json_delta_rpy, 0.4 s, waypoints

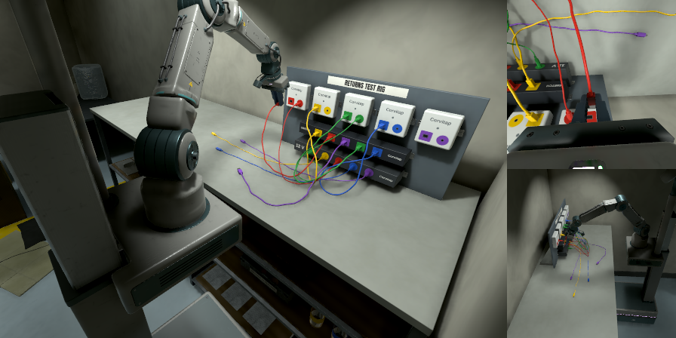R 687 222 233, 41 3 -91, -9 100 -1, 14. Base. Camera -162 -503 551, 60 62 -51, 72 -69 2

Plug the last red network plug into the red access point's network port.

{"arm": {"position": {"x": 23.9, "y": -3.9, "z": -3.5}, "rotation": {"roll": -0.2, "pitch": -0.2, "yaw": -1.3}, "grip": 0.00}, "base": {"forward": 0.6, "left": 0.0, "turn_left": 0.0}}
